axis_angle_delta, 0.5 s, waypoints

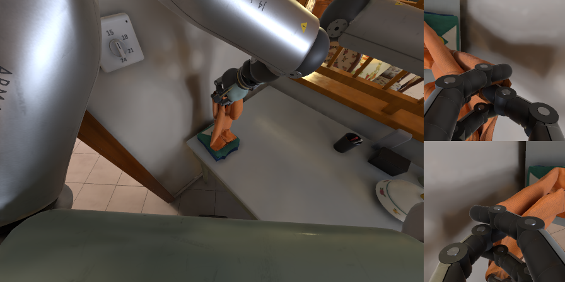R 636 -89 389, 43 48 -76, -55 -53 -65, 0, tips 0 6 141, 23 -15 139, 0 19 152, -23 -14 139. L 558 0 386, 49 44 -75, 52 54 66, 0, tips 0 -3 139, 23 8 140, 0 -16 149, -23 7 140. Base. Head 3 56. Camera 126 1 723, 56 3 -83, 5 -100 0

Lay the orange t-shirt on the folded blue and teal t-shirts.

right position: 8.2 8.1 -2.0; rotation: 0.73 -0.68 0.00 4.2; thumb: 0.0 1.8 -1.5; index: 0.0 0.1 0.0; middle: 0.0 -3.6 -1.6; ring: 0.0 0.0 0.0
left position: 7.5 8.2 -1.9; rotation: 0.61 -0.79 -0.12 3.5; thumb: 0.0 -1.6 -1.2; index: 0.0 0.0 0.0; middle: 0.0 2.8 -1.1; ring: 0.0 0.2 0.0
base: 0.0 0.0 0.0
